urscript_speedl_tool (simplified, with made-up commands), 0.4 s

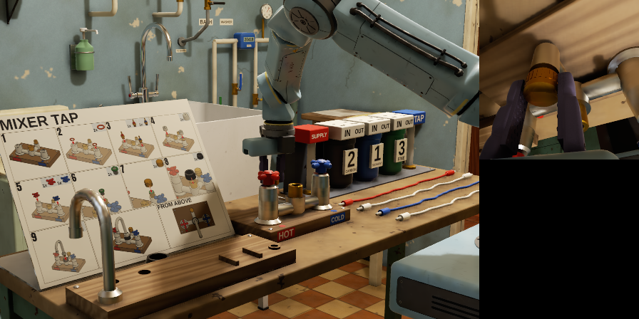R 83 329 1406, 0 100 0, 88 0 47, 28. Base. Camera 399, 0 20 98, 100 0 0

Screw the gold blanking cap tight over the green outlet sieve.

speedl(in_tool([0.000, -0.001, 0.002, -0.01, 0.01, 0.00]), a=5)
rq_move(104)
set_base([0.000, 0.000, 0.000])
